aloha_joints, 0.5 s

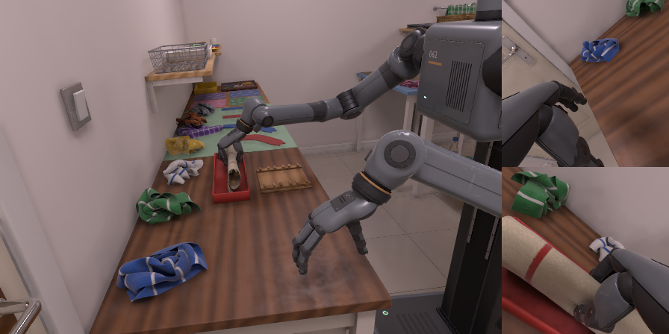R joints 29 38 -24 83 32 -61 24, 686 -308 855, 0 -1 -100, 100 3 0, 8, tips 15 27 123, 24 54 126, 6 51 126, -14 59 120. L joints -5 47 -8 132 28 -79 35, 490 301 922, -2 0 -100, -100 -2 2, 96, tips 17 13 122, 29 -106 123, 6 -107 125, -18 -107 121. Torso joints 663. Base. Camera 632 783 1325, -1 -91 -41, -100 5 -8
[-0.081, 0.829, -0.136, 2.303, 0.496, -1.377, 0.605, 1.00, 0.017, 0.013, 0.122, 0.029, -0.106, 0.123, 0.006, -0.107, 0.125, -0.018, -0.107, 0.121, 0.504, 0.672, -0.417, 1.444, 0.551, -1.072, 0.410, 0.09, 0.015, 0.027, 0.123, 0.024, 0.054, 0.126, 0.006, 0.051, 0.126, -0.014, 0.059, 0.120, 0.663, 0.000, 0.000, 0.000]

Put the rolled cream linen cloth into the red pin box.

[-0.082, 0.829, -0.135, 2.304, 0.496, -1.376, 0.605, 1.00, 0.017, 0.013, 0.122, 0.029, -0.106, 0.123, 0.006, -0.108, 0.125, -0.018, -0.107, 0.121, 0.514, 0.656, -0.428, 1.405, 0.543, -1.046, 0.406, 0.00, 0.019, 0.058, 0.112, 0.022, 0.033, 0.117, 0.006, 0.039, 0.120, -0.014, 0.057, 0.119, 0.663, 0.000, 0.000, 0.000]
